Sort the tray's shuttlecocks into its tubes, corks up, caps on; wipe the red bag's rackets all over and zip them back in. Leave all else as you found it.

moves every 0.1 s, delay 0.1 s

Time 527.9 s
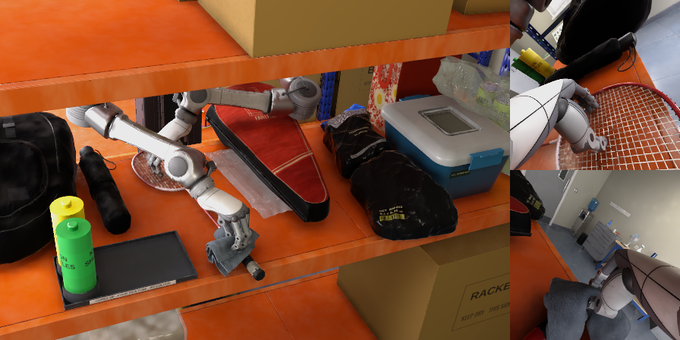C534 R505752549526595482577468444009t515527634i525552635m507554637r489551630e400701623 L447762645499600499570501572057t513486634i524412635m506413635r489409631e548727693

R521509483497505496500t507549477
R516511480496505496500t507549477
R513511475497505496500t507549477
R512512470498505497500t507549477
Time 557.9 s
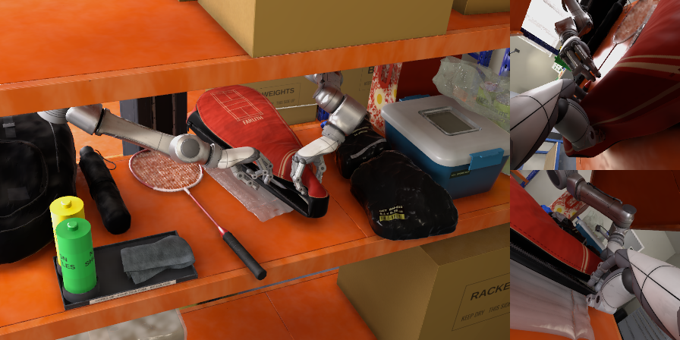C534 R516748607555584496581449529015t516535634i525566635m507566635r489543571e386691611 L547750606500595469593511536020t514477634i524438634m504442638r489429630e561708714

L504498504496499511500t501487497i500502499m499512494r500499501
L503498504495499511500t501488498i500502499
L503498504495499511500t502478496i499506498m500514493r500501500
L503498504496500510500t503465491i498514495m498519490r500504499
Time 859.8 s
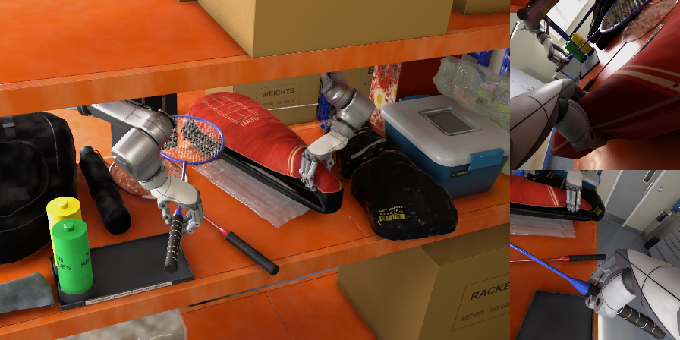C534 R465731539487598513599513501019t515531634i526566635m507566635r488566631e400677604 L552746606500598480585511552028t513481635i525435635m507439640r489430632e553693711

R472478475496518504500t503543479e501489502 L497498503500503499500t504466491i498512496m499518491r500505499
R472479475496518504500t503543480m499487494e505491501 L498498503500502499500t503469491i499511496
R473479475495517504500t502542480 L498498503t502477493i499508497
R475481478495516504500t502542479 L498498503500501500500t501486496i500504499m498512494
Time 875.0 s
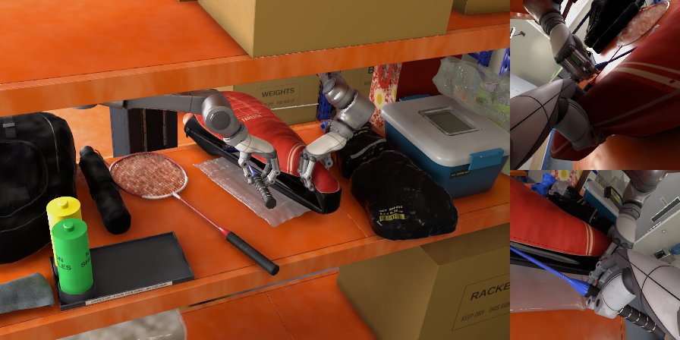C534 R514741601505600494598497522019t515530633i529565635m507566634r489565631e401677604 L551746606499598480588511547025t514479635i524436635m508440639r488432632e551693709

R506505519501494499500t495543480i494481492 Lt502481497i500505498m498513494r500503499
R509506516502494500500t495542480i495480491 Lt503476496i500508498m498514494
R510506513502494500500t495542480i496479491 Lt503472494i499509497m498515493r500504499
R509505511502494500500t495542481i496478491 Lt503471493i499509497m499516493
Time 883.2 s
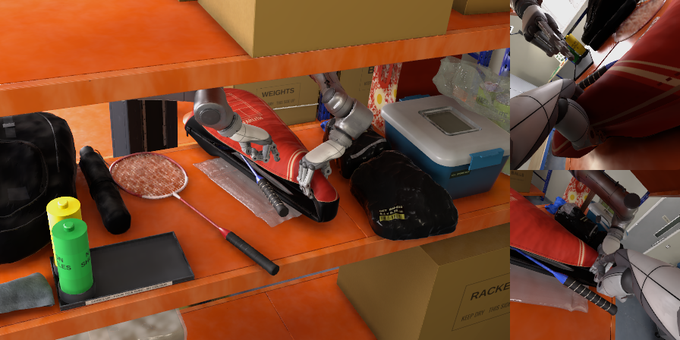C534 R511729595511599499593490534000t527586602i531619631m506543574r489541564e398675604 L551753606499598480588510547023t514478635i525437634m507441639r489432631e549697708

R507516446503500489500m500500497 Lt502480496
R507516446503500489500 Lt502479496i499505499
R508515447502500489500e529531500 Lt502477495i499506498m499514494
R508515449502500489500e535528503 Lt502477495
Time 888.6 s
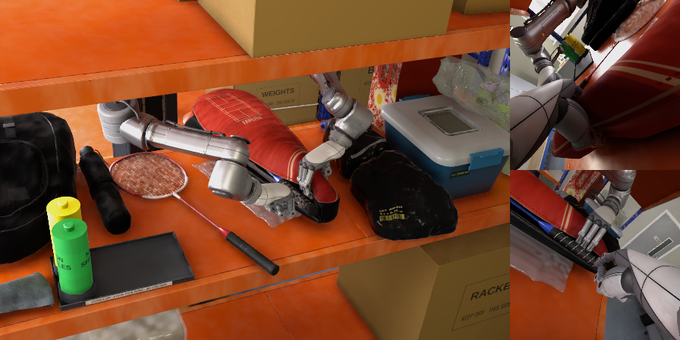C534 R530753572529596503584473548000t527585602i531619630m505543570r489541564e425700605 L551753606499598480588510547024t514480635i524438634m507441639r489432632e550697708

R508497506498499502500 Lt503474494i499506498m499514493
R507502507i500500501 Lt503476494
R506505508499500500500 Lt502478495i500505498
R505506509 Lt502479496m498513494
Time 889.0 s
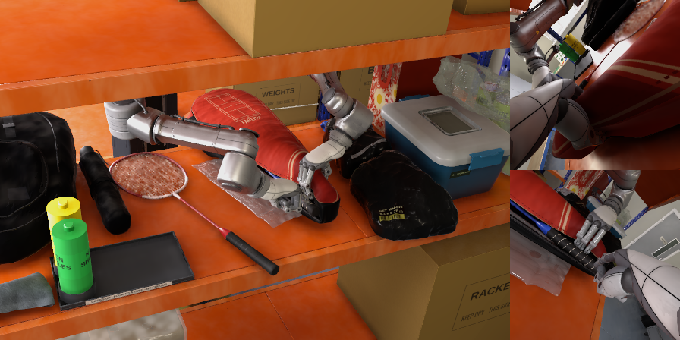C534 R533751573526596500584477550000t527585602i531619631m505543570r489541564e428698606 L552753606499598480588510547021t514477634i524438634m508441639r489432631e550697708

R505508510i501502499 Lt502479496
R505509510 Lt502479496
R505510510 Lt502479495i500504499
R504511509 Lt502479495
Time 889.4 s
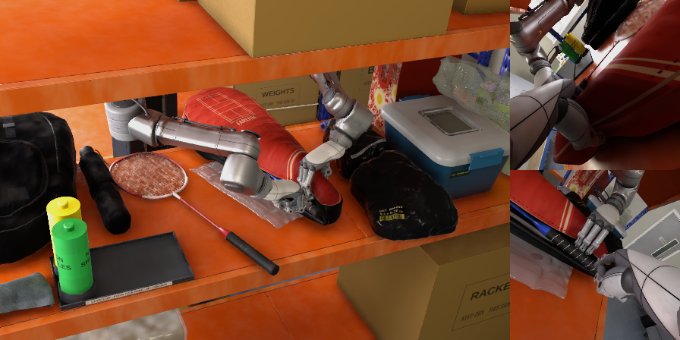C534 R535753575527596500583476550000t527585602i531619632m505543570r489541564e429699606 L552753607499598481587510548022t514478635i524439634m507442639r489433631e550697708

R503512508 Lt502479496i500503499
R503513507i502501499 Lt503476495i499505499
R502514507 Lt503473494i499506498m499513493r500502499
R502514507i503499500 Lt503472494
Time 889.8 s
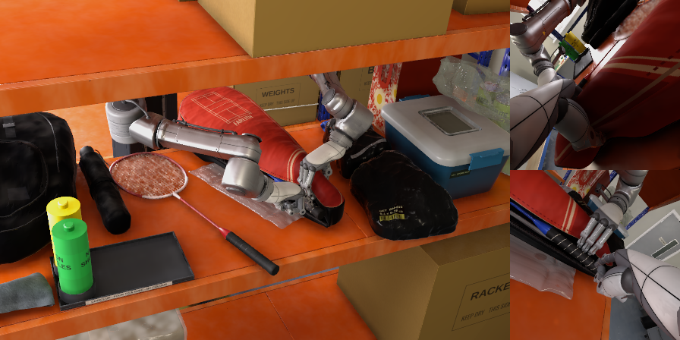C534 R536756577528596501583475550000t527585602i530620631m505543570r489541564e429701606 L552754607500598481587509548023t514480635i524438634m507443639r489433631e550697708

Ri503498500 Lt503473494
R501509505i504497501 Lt503474494
Ri505497501 Lt503474494m500511494r500501500
Lt503474494
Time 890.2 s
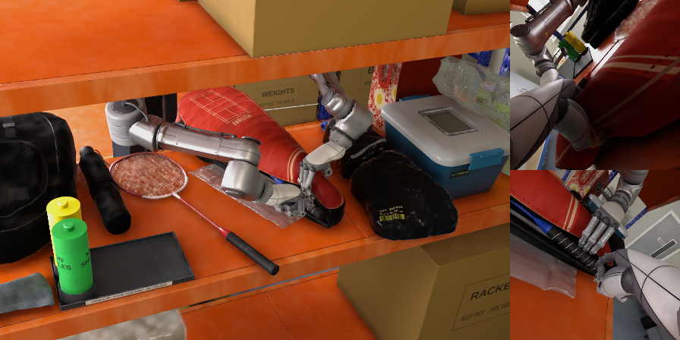C534 R537758578529596501583474549000t527585602i529622629m505543570r489541564e429703606 L552754607500598482587509549021t514479634i524439634m506444638r489434631e549697708

Ri506496501 Lt503474494
Lt503475494r500502500
R501507505i506496502 Lt503475495
R500500501i501496502 Lt502476495
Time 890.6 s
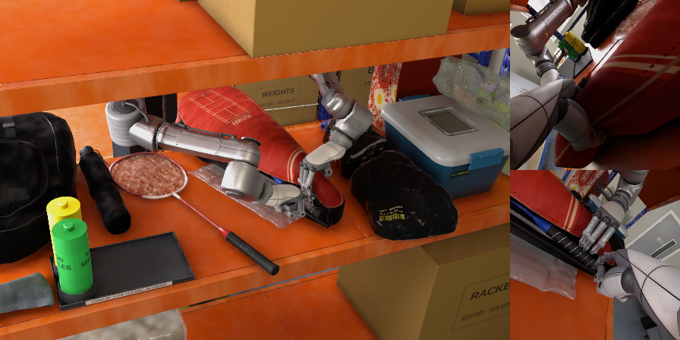C534 R537759578529596502583474549000t527585602i534620629m505543570r489541564e429703606 L552754607500598481587509548020t514477634i524439634m508444638r489435631e549697708

R497494499i501496502 Lt502477495r500502500
R496492498i500497501 Lt502479496i500504499m498510495
R496491497e504493500 Lt502481496i500503499
R496490497i498499501e503492500 Lt502482497
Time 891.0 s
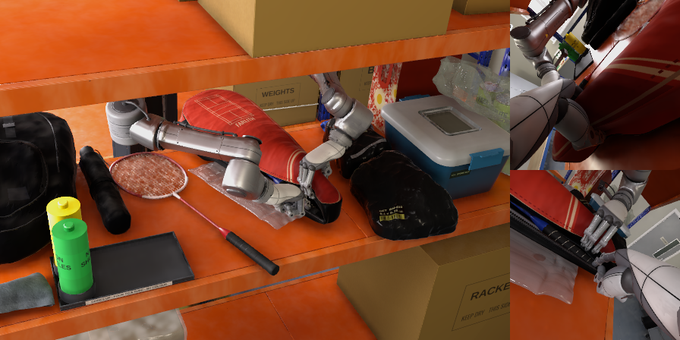C534 R536757578527596500583477550000t527585602i536616631m505543570r489541564e428702606 L552753606500598480587510548019t514476634i524439634m508444638r489436631e550697708

R494489497i496501500 Lt502482497i500503499m498510495
R490488497i496502500 Lt502482497
R486486494i497503499 Lt502482497i500503499
R482486492 Lt502481496
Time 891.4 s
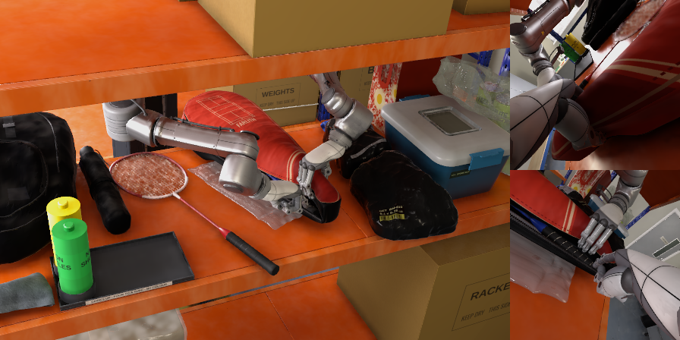C534 R533753576526596499584478550000t527585602i532617632m505543570r489541564e426699605 L551753606499598480588510547023t514479635i525438634m507442639r489435632e550697708

R480486492 Lt502479496i499504499
R481487493 Lt502478496m499512494r500503499
R484488494 Lt503476495i499506498m499513494
R491493498 Lt503475495
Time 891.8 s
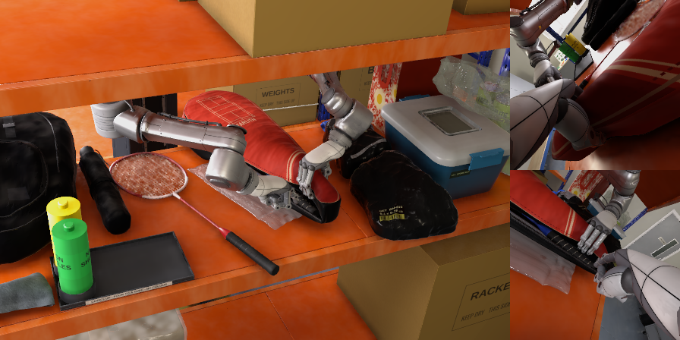C534 R525748572526596499584477550000t527585602i531619631m505543570r489541564e419696604 L551753606499598480588510547024t514479635i524437634m507442639r489435632e550697708

Lt503476495
R500499502 Lt502477495
Lt502478495
R501499502 Lt502478495m498512494
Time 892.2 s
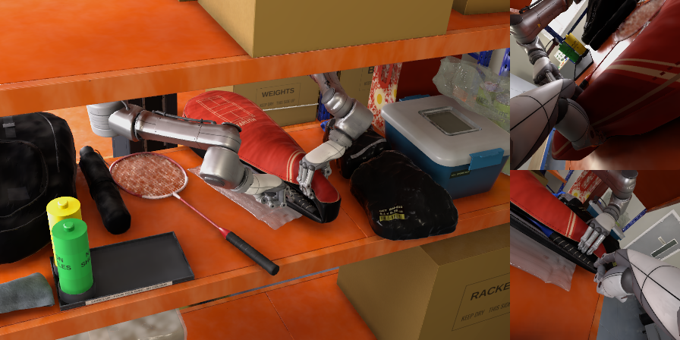C534 R523746571526597500584478550000t527585602i531619631m505543570r489541564e418695604 L551753606499598480588510547022t514478635i524437634m508442639r489435632e550697708

R507501505 Lt502479496i500505499
R515503508500499501500 Lt502479496
R520504510500498501500e527503506 Lt502479495
R521505511500498501500e530502506 Lt502479495
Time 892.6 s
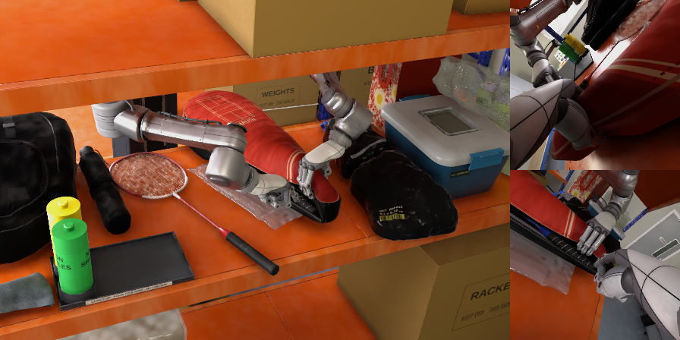C534 R527748572526597500583478551000t527585602i531619631m505543570r489541564e421696604 L551753606499598480588510547022t514478635i525438634m507442639r489435632e550697708

R520505510500498501500 Lt502480496i499504498
R518505510 Lt502480496
R514506509499499500500 Lt502479496
R508508507 Lt502476495i500506498m499513494
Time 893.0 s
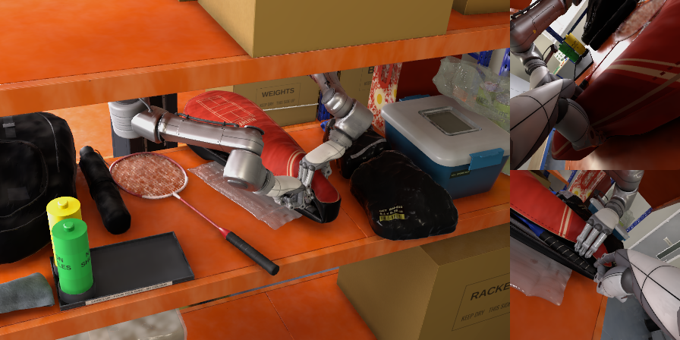C534 R536750576524597501582479553000t527585602i531619631m505543570r489541564e431697606 L551753606499598480588510547022t514478634i524438634m507442638r489435632e550697708

R504509505500500500500 Lt503474494i499507498
R502509505 Lt503474494r500504499
R501509504 Lt503475494
R500509503 Lt502476494i500506498r500503499
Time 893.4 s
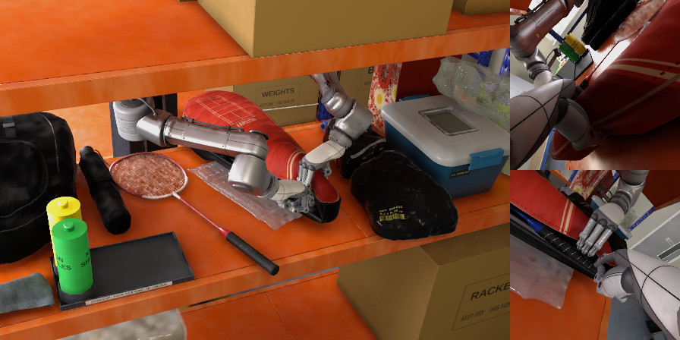C534 R538755577524597501582479553000t527585602i531619631m505543570r489541564e433699607 L551753606499598480588510547020t514477634i524439634m506442638r489436632e550697708

R500508502 Lt502477495i500505499r500503499
R500509502 Lt502479495
R500510502i500498501 Lt502480496i500504499m500512494
R500510503499500501500i500496501 Lt502482497i500503499m500511495
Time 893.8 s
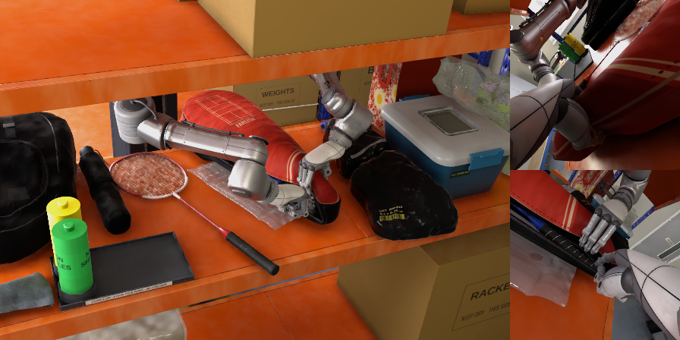C534 R538758577525597502582478553000t527585602i531622630m505543570r489541564e434702607 L551753606499598480588510547020t514477634i524438634m506442639r489435632e550697708

R500507503i500495502 Lt501485497i500502499m499510495r500503499
R500504502i500493503 Lt501486498i500501500r500502499
Ri501494503 Lt501487498i500501500m499510496
Ri501492503 Lt502482497i500504499m499511495
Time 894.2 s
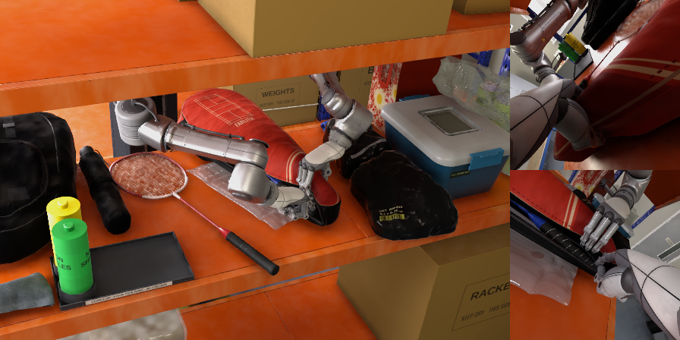C534 R538760578525597502582477553000t527585602i531623629m505543570r489541564e434703608 L551753606499598481588510547026t513481635i525436635m507441639r489434632e549697708

Ri500491503 Lt503477496i499507498m499513494r500504498
R499502502i500490503 Lt503476496
R498497500i500490504 Lt503475495i499507497
R497491499 Lt503475495
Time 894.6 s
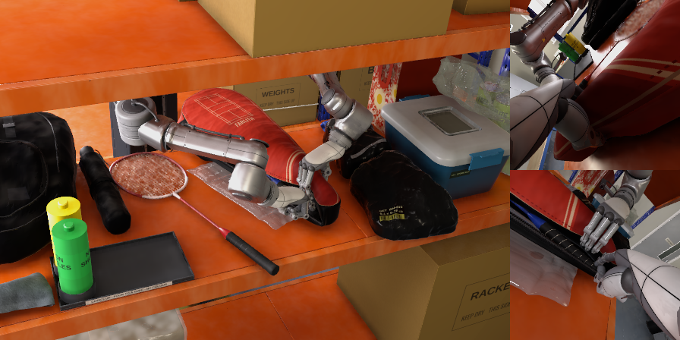C534 R538759578525597502582477553000t527585602i531621630m505543570r489541564e434703608 L551753606499598481587510547025t513480635i524436635m507441639r489434632e549697708

R496487498i500491504e504490500 Lt502477495
R494485497i499491503 Lt502477495m499513493
R490481493 Lt502476494i499506498
R484479489i499499500 Lt503476494m498513493r500502499
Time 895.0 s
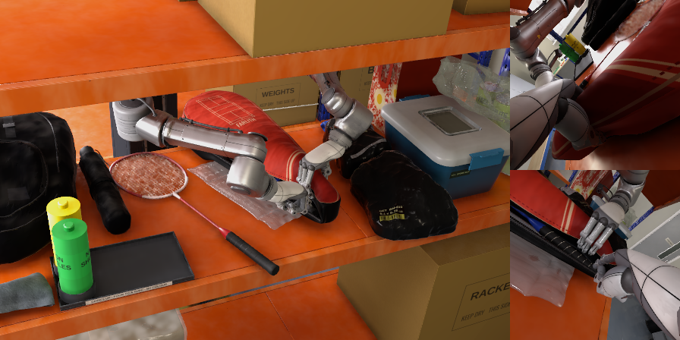C534 R536754576524597501582479553000t527585602i531612633m505543570r489541564e433699607 L551753606499598480588510547022t514478634i524438634m508442639r489435631e550697708

R477475486500499502500i500506498 Lt502476494i499507498
R469476485500498503500i500507498 Lt502475494m498513494
R461482487500495507500i500505498 Lt502474494i500508498m499514494
R454491490501493512500e496486499 Lt502475494
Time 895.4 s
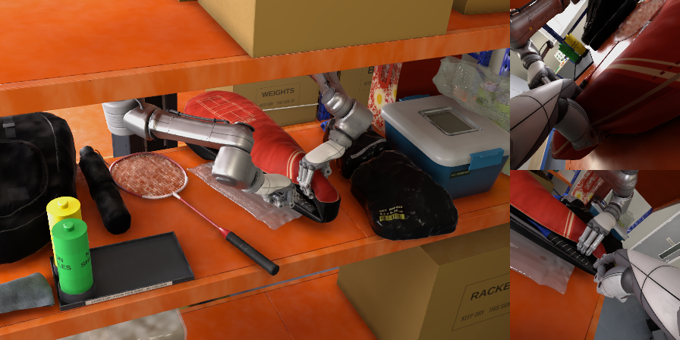C534 R525745570521598502582481555000t527585602i531617632m505543570r489541564e427695605 L551753606499598480588510547019t514475634i524439634m507442638r489435631e550697708

R451496493501492515500e499486499 Lt502477494i499506498
R452499495501491515500 Lt501483496i499503499m499511494r499501500
R460500496501493513500 Lt501487498i500501500m499510495
R472499498501495510500 Lt501490498i500499500m499509495
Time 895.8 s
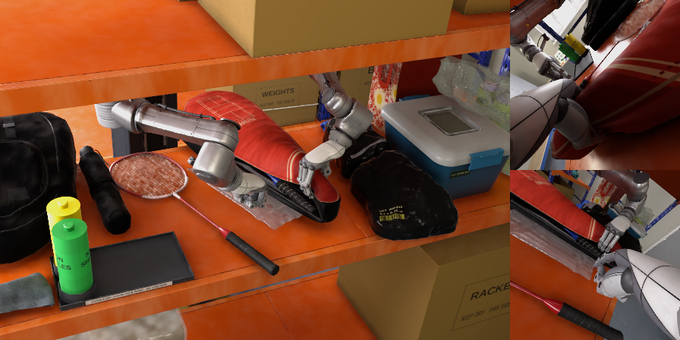C534 R504744567502600505577495564000t527585602i531618631m505543570r489541564e422689604 L551753606499598480588510547018t514475634i524438634m507442639r489434631e550697708

R485499500 Lt501491499m499510496r500501500
Lt501490499i500501500m500510496
Lt502484498i500503499m500511495
Lt503476496i500507498m499514494r500503499
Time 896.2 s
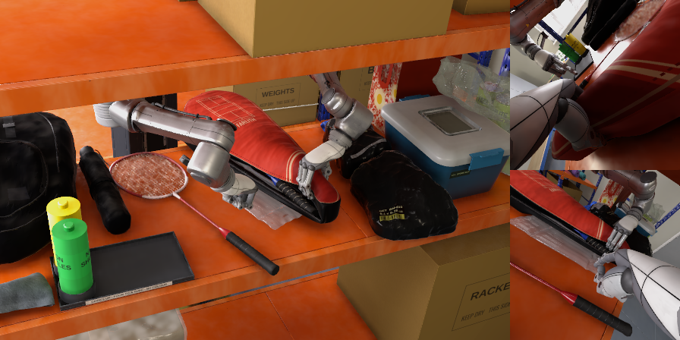C534 R499744567496600506575500566000t527585602i531618631m505543570r489541564e421688604 L551753606499598480588510547030t513483635i524434635m508440640r489433632e550697708

Lt503471494i499510497m498515493r500504499
Lt503470494i499510497m498515493
R500499503 Lt503471493i499509497m498515492
Lt503474494r500504499
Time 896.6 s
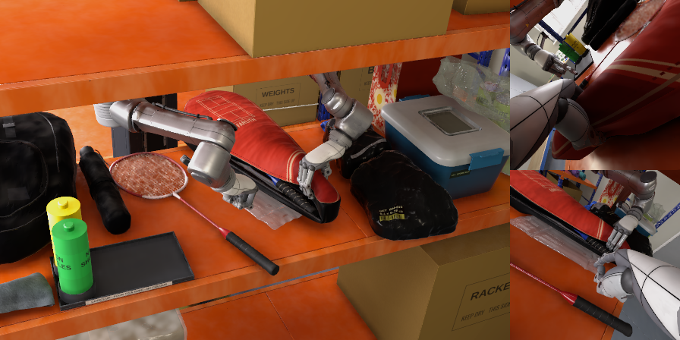C534 R499744567495600506575500566000t527585602i531618631m505543570r489541564e421688604 L551753606499598480588510547021t514477635i524438634m507441639r489434632e550697708

R499499503 Lt502477494i499506498m499513493
Lt502479495i500504498
Lt502480495m500512494
Lt502480496i500504499
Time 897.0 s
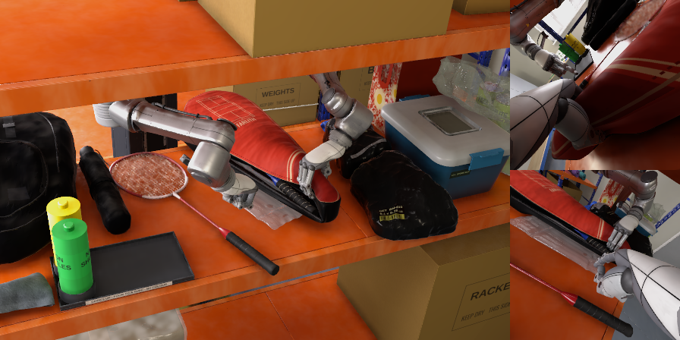C534 R499744567495600506575500566000t527585602i531618631m505543570r489541564e421688604 L551753606499598480588510547019t514476634i524439634m507442638r489435631e550696708

Rt499498503m501500500 Lt502480496
Rt496485516i498499502m500496509r500498505 Lt502480496
Rt489451533i496496503m500511542r499499529 Lt502480496
Rt484422530i495494504m500545562r499521558 Lt502480495
Rt486424515i496495503m501569553r499559560 Lt502479495
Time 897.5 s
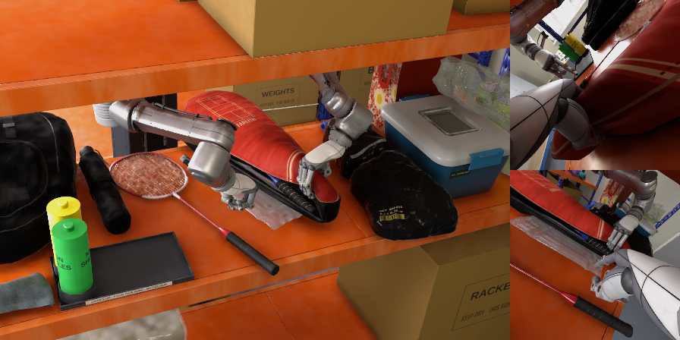C534 R499744567495600506575500566007t520557628i528616633m505543597r489537582e421688604 L551753606499598480588510547020t514477634i525438634m508442638r489435632e550696708

Rt492450499m501558523r500565537 Lt502479495
Rt497476496r501545510 Lt502480496
Rm501511499r501520499 Lt502480496
Rr500513498 Lt502480496
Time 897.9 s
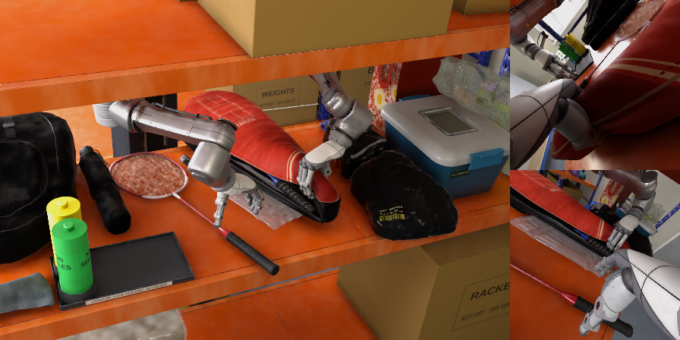C534 R499744567495600506575500566103t509491633i525612635m506609635r489603633e421688604 L551753606499598480588510547020t514476634i525438634m508442638r489435632e550697708

Lt502480496m498512495
R500500502t501504501i500493501m500495500r500496499 Lt502482496i499504499m498511495
R500503502t501507501i500490501m500491500r500489500 L498499503t502482497i499503499
R499505502t502510500i500488500m500488500r500488500 L498498503t502483497
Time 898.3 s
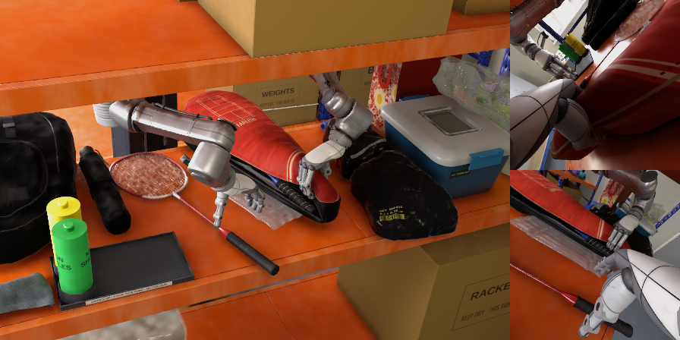C534 R499745567495600506575500566101t509492634i525608635m507610635r489608631e421688604 L551753606499598480588510547021t514477634i524437634m507442639r489435632e550697708

R499505501t502510500i500490500m500489500r500490500 L497497502t502482497
R500505501t502510500i500490500m500489500r500490500 L496495502t502481497
R500505502t502510500i500490500m500489500r500489500 L495494502t502480496i500505499
R499505502t502511500i500489500m500489500r500489500 L496494502t502479496
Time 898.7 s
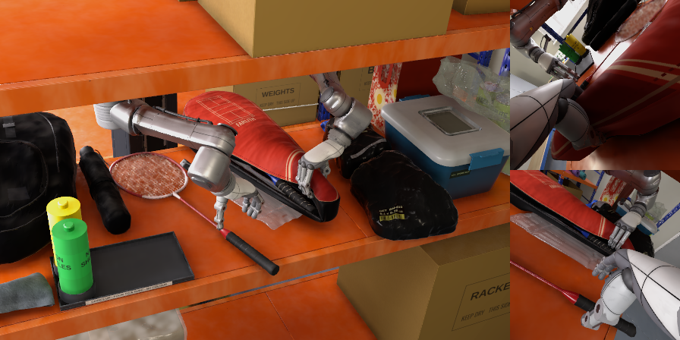C534 R499747567495600506575500566073t511505634i525594635m507595635r489594631e421690604 L550752606499598480588510547023t514479635i524437634m507442639r489435632e550696708

R499505502t502511500i500489500m500489500r500489500 L495493502t502479496
R499505502t502511500i500495500m500495500r500495500 L494492502t502480496
R499505502500499500500t500503500i500495500m500495500r500496500 L495491502t502481496i500504498
R500505502t500503500m500497500 L495491501t502482497
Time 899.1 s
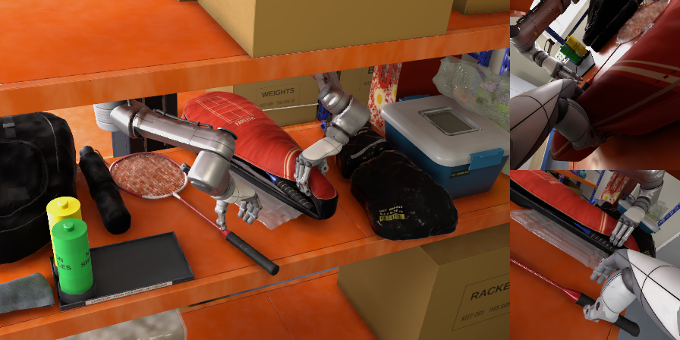C534 R499750567495600506575500566049t513518634i525583635m507584635r489583631e421691604 L549749605499598480588510547022t514478635i524437635m507442638r489435632e551695709

R500505502t500502500m500499500 L494491501t502483497i499503499
R500505502t501515498i499492499m500496499 L493492501t502480496i499504499
R499504502t500501500i499500500m500499500 L494493502t502479495i499505498m499512494
R499504502t500498500i500502500 L494495502t502479495
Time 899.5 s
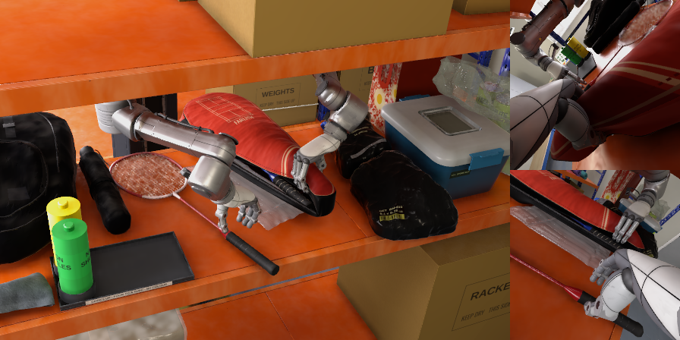C534 R499753567495600506574500567036t515526633i525577635m507580635r489581631e422693604 L547747605499598480588510547022t514478635i524436635m507442638r489435632e551694709

R499505502t499494501 L495497502t502479495
R500506502 L495498501t502478495i500506498m499512494
R499506502 L495498501t502477494i499507498m499513494r500503499
R499508502e509503502 L496498502t502477494
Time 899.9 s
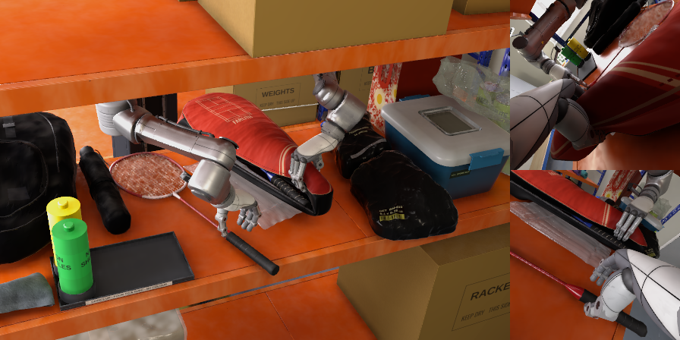C534 R499756567495600506574500567044t514521634i525581635m507580635r489581631e423694604 L545746604499598480588511547018t514475634i524438634m507443638r489435631e551694709

R499511503 L496498502t502479495
R500513502 Lt501482496i500504499m498511495
R500514503 Lt501485497i500502500m498510495
R500511503 Lt501489498i501500500m499509496r500502500
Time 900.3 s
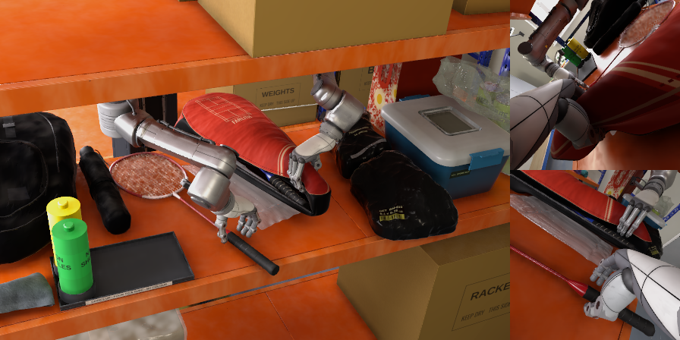C534 R499761567495600506574500567044t514521634i525581635m507580635r489581631e424696605 L544746604499598480588511547015t515473634i524440634m507444638r489436631e550694709

R499504502 L498498503t501491498i500499500m500508496r500501500
Lt501492499i500499500
L499498503t501491499m499508496r500502499
Lt502487499m498509496
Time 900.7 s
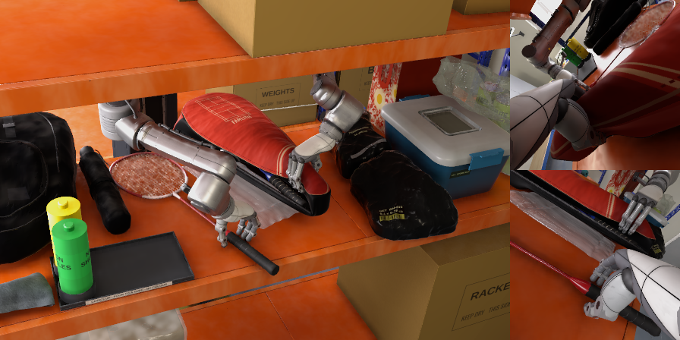C534 R499764567495600506574500567044t514521634i525581635m507580635r489581631e424698605 L544746604499598480588511547025t513480635i524435635m508442639r489435632e551694709

Lt502479497i500506499m498511495r500503499
Lt503472494i499509497m498513493r500504499
Lt503471494i499510497
Lt503475495i499507498m499513494
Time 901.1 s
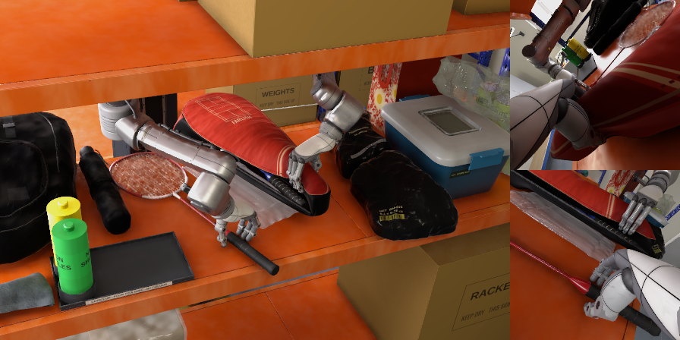C534 R499764567495600506574500567044t514521634i525581635m507580635r489581631e424698605 L544746604499598480588511547021t514477635i524437634m507442638r489434632e551694709

Lt502480495
Lt502482496i500504499m499511495
Rt500503500i500498500m500498500r500498500 Lt501487497i500502499m499510495
Rt501506500i500495500m500495500r500495500 Lt501490498i500501500m499509496
Lt501492498i500499500m500508496r500502499
Rt501505500i500495500m500495500r500495500 Lt501491499
